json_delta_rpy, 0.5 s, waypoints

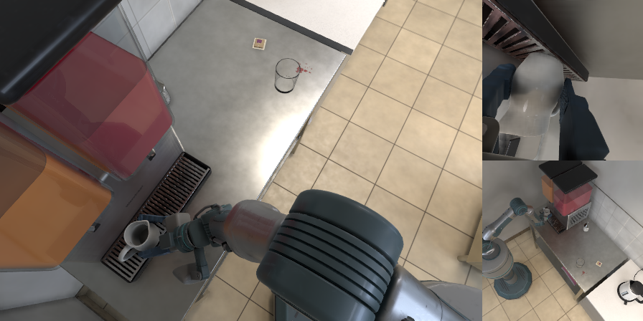R 698 157 79, 59 60 -53, -72 70 0, 74. Camera 466 51 842, 19 -29 -94, -85 -53 -1

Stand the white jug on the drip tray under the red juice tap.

{"arm": {"position": {"x": -3.4, "y": 0.6, "z": 22.7}, "rotation": {"roll": -0.1, "pitch": 0.0, "yaw": 0.0}, "grip": 0.70}}
